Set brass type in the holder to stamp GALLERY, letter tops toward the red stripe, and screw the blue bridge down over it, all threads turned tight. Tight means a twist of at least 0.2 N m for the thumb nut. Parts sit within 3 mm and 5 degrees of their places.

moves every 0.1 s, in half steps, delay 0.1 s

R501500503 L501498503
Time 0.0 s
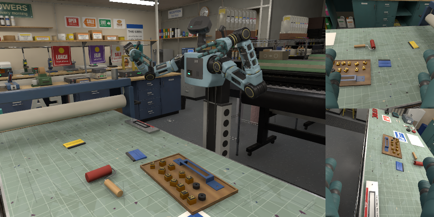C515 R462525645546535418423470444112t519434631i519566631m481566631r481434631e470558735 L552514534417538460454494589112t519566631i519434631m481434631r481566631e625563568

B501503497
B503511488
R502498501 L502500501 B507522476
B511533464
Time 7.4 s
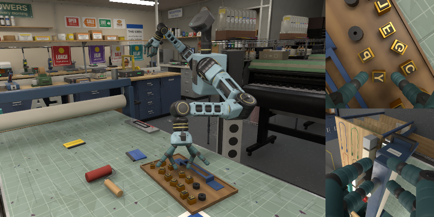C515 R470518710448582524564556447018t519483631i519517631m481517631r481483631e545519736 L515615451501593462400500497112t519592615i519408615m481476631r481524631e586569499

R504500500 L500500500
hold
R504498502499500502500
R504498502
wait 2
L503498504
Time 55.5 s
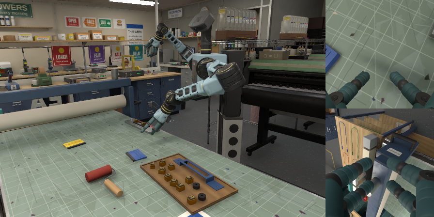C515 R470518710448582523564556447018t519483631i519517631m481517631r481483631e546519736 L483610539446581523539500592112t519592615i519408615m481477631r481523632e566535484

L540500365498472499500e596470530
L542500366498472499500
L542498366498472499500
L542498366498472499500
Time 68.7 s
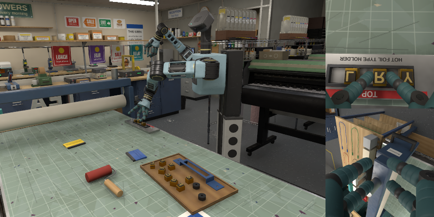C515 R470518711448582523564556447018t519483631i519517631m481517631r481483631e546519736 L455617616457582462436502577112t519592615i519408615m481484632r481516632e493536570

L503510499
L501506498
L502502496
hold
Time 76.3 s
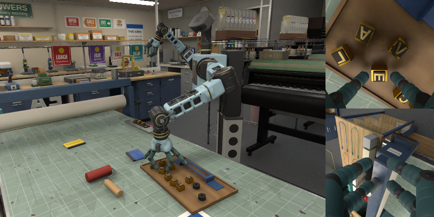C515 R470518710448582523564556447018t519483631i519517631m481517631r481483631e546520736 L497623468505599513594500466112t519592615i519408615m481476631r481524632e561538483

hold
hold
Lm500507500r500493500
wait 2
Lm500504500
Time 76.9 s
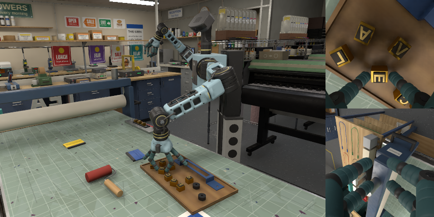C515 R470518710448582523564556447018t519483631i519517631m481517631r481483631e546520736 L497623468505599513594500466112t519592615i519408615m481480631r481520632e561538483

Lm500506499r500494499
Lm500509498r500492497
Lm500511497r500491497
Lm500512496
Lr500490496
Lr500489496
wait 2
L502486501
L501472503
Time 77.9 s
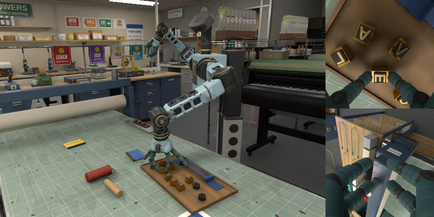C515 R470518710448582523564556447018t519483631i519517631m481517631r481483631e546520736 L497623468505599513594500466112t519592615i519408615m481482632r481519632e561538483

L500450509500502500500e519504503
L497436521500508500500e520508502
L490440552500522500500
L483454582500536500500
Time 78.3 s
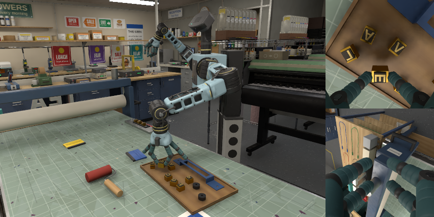C515 R470518710448582524564556447018t519483631i519517631m481517631r481483631e546519736 L496615470505599513593500464112t519592615i519408615m481482632r481519632e564539483

L476476610500546500500
L472488626500552500500
L470496634500556500500
L469498636503558499500
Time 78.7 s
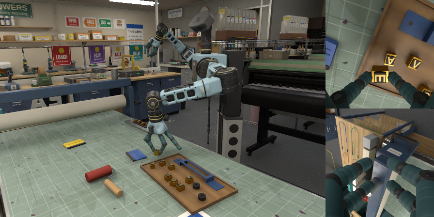C515 R470518710448582524564556447018t519483631i519517631m481517631r481483631e546519736 L492611489508599510580500440112t519592615i519408615m481482632r481519632e563538483

L469500636503560499500
L471500637503558499500
L471500637502558501500
Re500500500 L471500637502558501500e401482519
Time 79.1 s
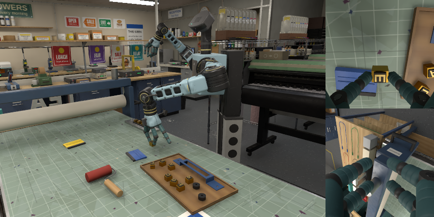C515 R470518710448582524564556447018t519483631i519517631m481517631r481483631e546519736 L487611512512599507555499417112t519592615i519408615m481482632r481519632e552537484

L469498636502558501500
L469498636500558500500
L471498637500558500500
L471500637502558501500
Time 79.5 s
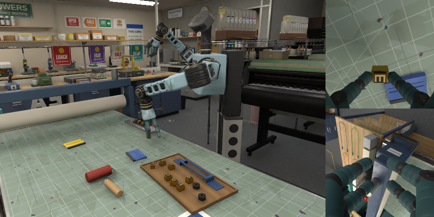C515 R470518710448582524563556447018t519483631i519517631m481517631r481483631e546519736 L481611535514599502523499403112t519592615i519408615m481482632r481519632e534534488

L471500637502558501500
L471500637503558499500e389490585
L471498637503558499500
L469498636502558501500
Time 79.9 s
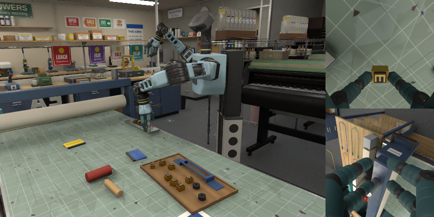C515 R470518710448582524563556447018t519483631i519517631m481517631r481483631e546519736 L476611558514599497489499401112t519592615i519408615m481482632r481519632e515532499

L469500636502558501500
L471500637502558501500
L471500637502558501500e436506625
L472500635502558501500
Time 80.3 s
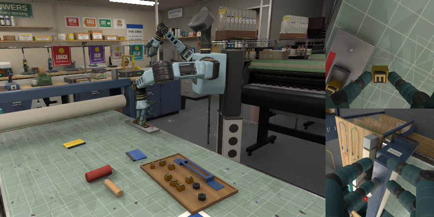C515 R470518711448582524563556447018t519483631i519517631m481517631r481483631e546519736 L470611581513599492456499410112t519592615i519408615m481482632r481519632e499533518

L471498632504556502500
L474500623504552502500
L480512599504542502500
L486524567502530501500
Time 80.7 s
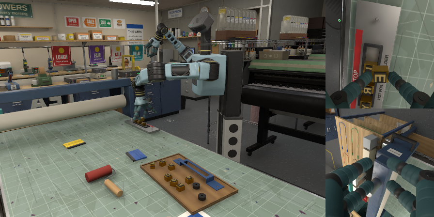C515 R470518711448582523564556447018t519483631i519517631m481517631r481483631e546520736 L465611603510599489429500430112t519592615i519408615m481482632r481519632e491535540

L491524536502516501500
hold
hold
hold
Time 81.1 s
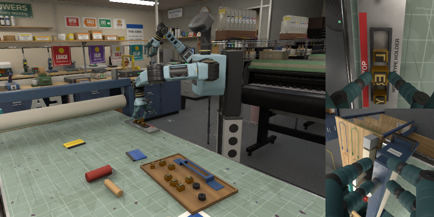C515 R470518711448582523564556447018t519483631i519517631m481517631r481483631e546520736 L464615610509599489422500437112t519592615i519408615m481482632r481519632e490538549

hold
L503498499
hold
L502498496
L503498495
hold
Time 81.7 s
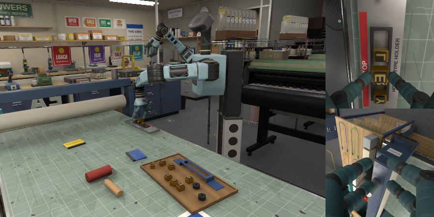C515 R470518711448582523564556447018t519483631i519517631m481517631r481483631e546520736 L464615610509599489422500437112t519592615i519408615m481482632r481519632e490538549

hold
hold
L500498500501502498500
L499500502
L499508502499502497500e500502516
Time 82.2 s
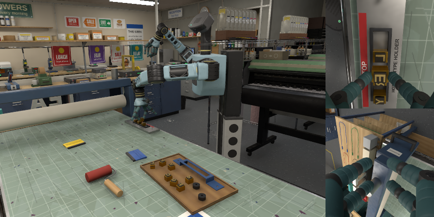C515 R470518711448582523564556447018t519483631i519517631m481517631r481483631e546520736 L464615610509599489422500437112t519592615i519408615m481482632r481519632e490538549

L500516500
L501520498
L502520496
L501512498
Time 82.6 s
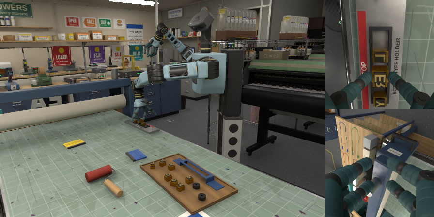C515 R470518711447582523563556447018t519483631i519517631m481517631r481483631e546519736 L463617610510599488422501438112t519592615i519408615m481482632r481519632e491539551

hold
hold
hold
L504498497502500501500
hold
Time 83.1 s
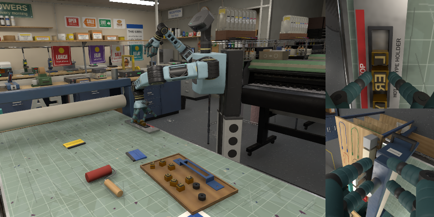C515 R470518711448582523564556447018t519483631i519517631m481517631r481483631e546519736 L463619610510599488422501438112t519592615i519408615m481482632r481519632e491540551

L504502497503500499500
L501506498
L501510498
L499510502
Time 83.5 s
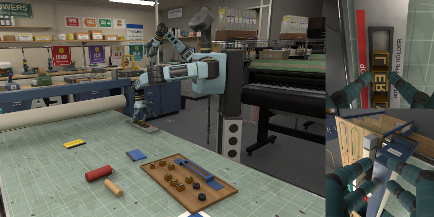C515 R470518711448582523564556447018t519483631i519517631m481517631r481483631e546519736 L463619610510599489422502438112t519592615i519408615m481482632r481519632e491540551

L497506505
L493502512
L488500518
L483500523
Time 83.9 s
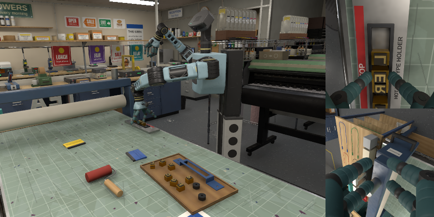C515 R470518711448582523564556447018t519483631i519517631m481517631r481483631e546519736 L462621611511599489422502438112t519592615i519408615m481482632r481519632e491542552

L485500519
L490500515
hold
hold
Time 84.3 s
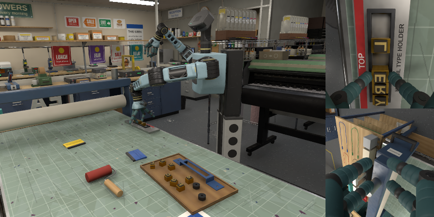C515 R470518711448582523564556447018t519483631i519517631m481517631r481483631e546519736 L460621615511599489422502438112t519592615i519408615m481482632r481519632e491543557

hold
Lm500493500r500506500
Lr500508500
hold
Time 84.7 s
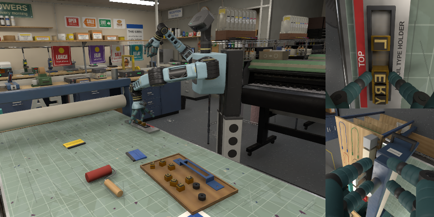C515 R470518711448582523564556447018t519483631i519517631m481517631r481483631e546519736 L459621615511599490422502438112t519592615i519408615m481482632r481520632e491543558

Lm500494500r500505500
Lm500498500r500500499
Lm500500499r500498500
hold
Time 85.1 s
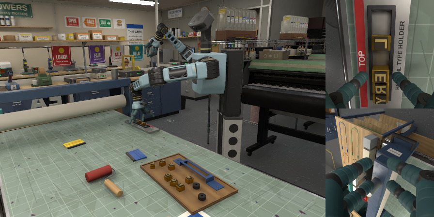C515 R470518711448582523564556447018t519483631i519517631m481517631r481483631e546519736 L459621615511599490422502438112t519592615i519408615m481475632r481526631e491543558

Lr500498500
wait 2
L501486498
L503470495500498500500
L505448482500486500500
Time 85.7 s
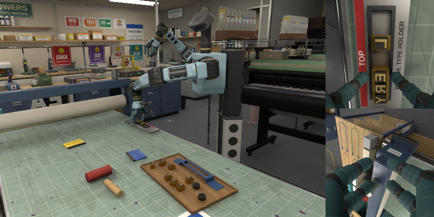C515 R470518711448582523564556447018t519483631i519517631m481517631r481483631e546519736 L459620615510599490422502438112t519592615i519408615m481476631r481524631e491543558

L508438461498470499500
L513448427496440495500e498468424
L516468395493414492500e505474403
L521486370493394487500e516486379
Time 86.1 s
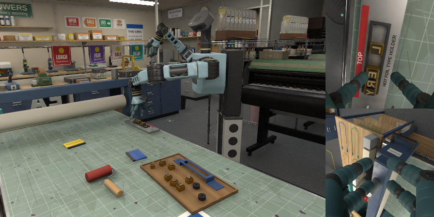C515 R470518711448582523564556447018t519483631i519517631m481517631r481483631e546519736 L461611608513599491437501422112t519592615i519408615m481476631r481524631e490538550

L522494359496384486500e531488364
L525500354497380485500
L525498354500378484500
L526502352501378485500
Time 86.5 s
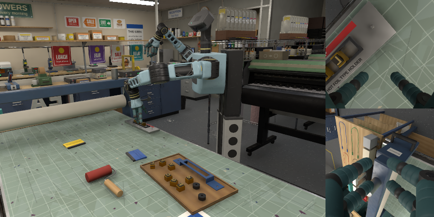C515 R470518711448582523564556447018t519483631i519517631m481517631r481483631e546519736 L464610585523597502500502400112t519592615i519408615m481476631r481524631e495535528

Re498500499 L528500353504380484500e593500368
L526500352506380485500e606498378
L527500355509380487500e621498388
L529500356510380490500e634504400
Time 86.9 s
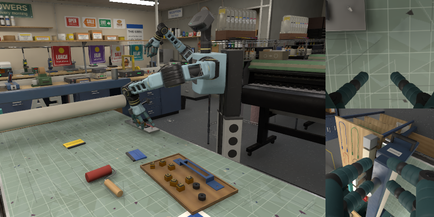C515 R470518711447582523564556447018t519483631i519517631m481517631r481483631e546519736 L468610560523595522566502425112t519592615i519408615m481476631r481524631e510535504

L529502356511382492500e646500413
L530500357513382493500
L529500359514382496500
L529500359513382501500
